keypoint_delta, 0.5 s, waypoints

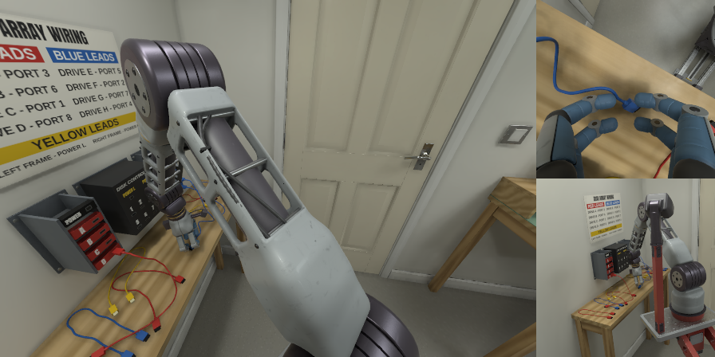R -284 568 493, 8 99 12, 34 8 -93, 22, tips 18 -19 131, 18 19 131, -18 19 131, -18 -19 131. Base. Camera 1414, 0 51 86, 100 0 0

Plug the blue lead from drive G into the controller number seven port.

R495501492500496517533494527t500500500i500500500r500500500 B500500500
